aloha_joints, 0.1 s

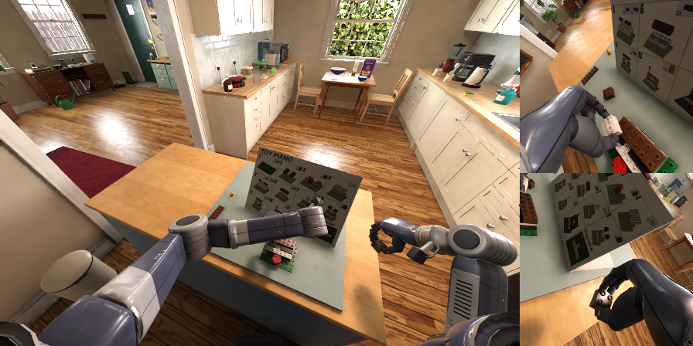R joints 95 30 -56 110 54 -94 -34, 380 -393 1014, 0 0 -100, 95 30 0, 25, tips 14 26 124, 23 66 126, 6 66 125, -10 43 56, -22 42 51. L joints -14 60 -77 73 27 -115 122, 449 -59 971, 0 1 -100, -67 -74 -1, 14, tips 15 -26 124, 15 -67 125, 6 -45 63, -10 -42 56, -22 -42 51. Torso joints 686. Base. Camera 118 -3 1555, 75 -1 -66, -1 -100 0
[-0.248, 1.055, -1.335, 1.266, 0.470, -2.012, 2.138, 0.15, 0.015, -0.026, 0.124, 0.015, -0.067, 0.125, 0.006, -0.045, 0.063, -0.010, -0.042, 0.056, -0.022, -0.042, 0.051, 1.658, 0.526, -0.985, 1.920, 0.941, -1.640, -0.593, 0.26, 0.014, 0.026, 0.124, 0.023, 0.066, 0.126, 0.006, 0.066, 0.125, -0.010, 0.043, 0.056, -0.022, 0.042, 0.051, 0.686, 0.000, 0.000, 0.000]

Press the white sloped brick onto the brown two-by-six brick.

[-0.350, 1.156, -1.379, 1.100, 0.651, -2.016, 2.313, 0.00, 0.017, -0.048, 0.117, 0.018, -0.046, 0.118, 0.006, -0.045, 0.063, -0.010, -0.042, 0.056, -0.022, -0.042, 0.051, 1.660, 0.525, -0.984, 1.920, 0.942, -1.641, -0.594, 0.10, 0.020, 0.068, 0.105, 0.021, 0.042, 0.116, 0.005, 0.047, 0.117, -0.010, 0.043, 0.055, -0.021, 0.041, 0.051, 0.686, 0.000, 0.000, 0.000]
